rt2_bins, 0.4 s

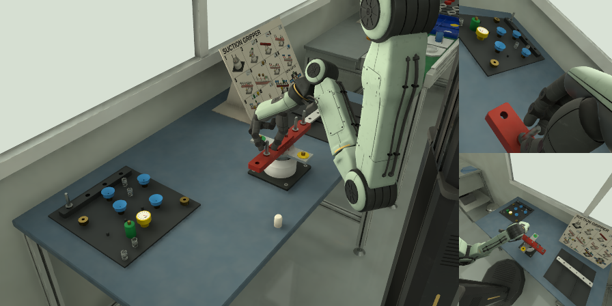R 337 -214 151, 3 5 -100, 100 -1 3, 17, tips 19 39 149, 31 74 150, 8 74 150, -13 48 79. Base. Camera 202 921 916, 18 -80 -57, -98 -21 -1

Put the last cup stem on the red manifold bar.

0 128 128 138 128 128 128 213 128 128 128 128 128 128 128 128 128 128 128 129 128 128 128
